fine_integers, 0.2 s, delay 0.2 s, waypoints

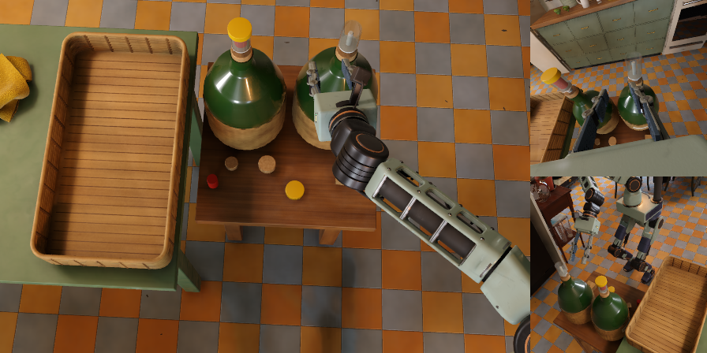R 703 259 402, 76 29 -57, 36 -93 1, 48. Camera 169 233 1432, 28 8 -96, 27 -96 0
70279,25887,40227,-26065,-4894,-13563,4800

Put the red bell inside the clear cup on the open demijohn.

65376,30872,33373,-25006,-6730,-13253,4800
